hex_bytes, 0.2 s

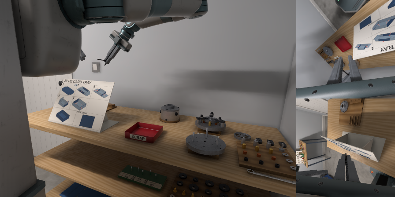R -241 1 1020, -62 77 17, 69 63 -36, 4. L -359 -19 958, 60 78 -17, -44 50 75, 18. Base. Camera 390, 0 21 98, 100 -1 0

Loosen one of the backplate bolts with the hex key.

9F29926BD7028489BAFFF80581081F7788C5CBEDB0800800800
